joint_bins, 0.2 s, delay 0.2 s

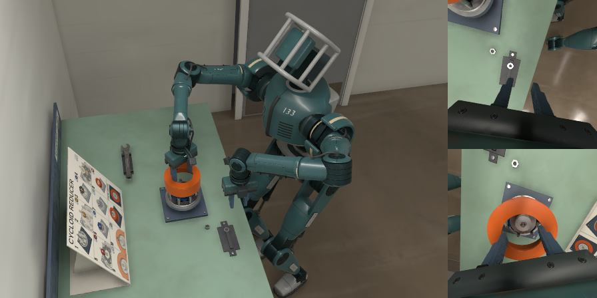R joints 107 13 -103 74 -71 86 -41, 516 -30 158, 0 0 -100, 98 18 0, 60. L joints 126 42 -124 112 -67 74 -51, 415 184 145, -1 0 -100, -94 34 1, 36. Torso joints 369. Base. Camera 1072 1039 1408, -41 -60 -68, -84 55 3

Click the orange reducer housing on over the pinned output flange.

128 128 128 128 128 128 128 162 128 128 128 128 128 128 128 84 128 128 128 128
